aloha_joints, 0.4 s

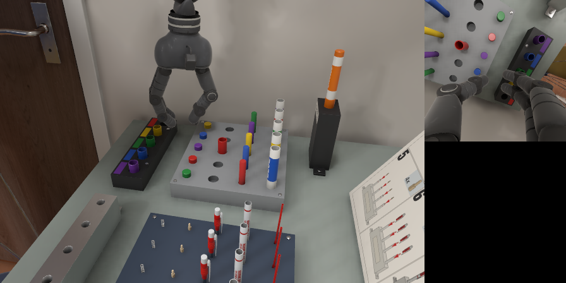R joints 120 11 -119 113 -59 22 5, 619 60 58, -7 -3 -100, -99 -9 8, 27, tips 0 -25 177, 15 24 178, -15 24 178. Torso joints 585. Camera 633 -598 418, 6 83 -55, 100 -8 -1
[2.092, 0.184, -2.080, 1.978, -1.028, 0.392, 0.081, 0.17, 0.000, -0.025, 0.177, 0.015, 0.024, 0.178, -0.015, 0.024, 0.178, 0.585]

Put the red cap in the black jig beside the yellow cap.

[2.098, 0.230, -2.153, 1.881, -1.029, 0.410, -0.072, 0.17, 0.000, -0.025, 0.177, 0.015, 0.024, 0.178, -0.015, 0.023, 0.178, 0.585]
